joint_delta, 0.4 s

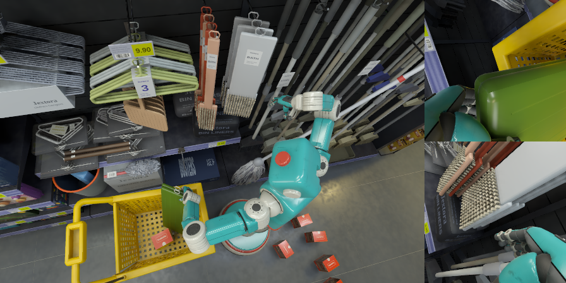R joints 128 52 -60 113 -82 115 -118, 279 -152 1162, 0 0 -100, 100 0 0, 63, tips 10 -8 81, 14 69 82, 3 70 83, -8 70 80, -19 69 68. L joints 73 75 -109 105 41 -30 -19, 316 294 757, 29 54 -79, -41 82 41, 33, tips 9 -10 82, 14 -52 83, 3 -52 83, -8 -52 80, -18 -56 72. Torso joints 322. Camera 81 389 1880, 31 -32 -90, -62 -79 7

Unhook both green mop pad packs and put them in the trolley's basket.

R500499500499499500499500 L425448526519338426636485t499468488i500517496m500512497r500505499l500500500
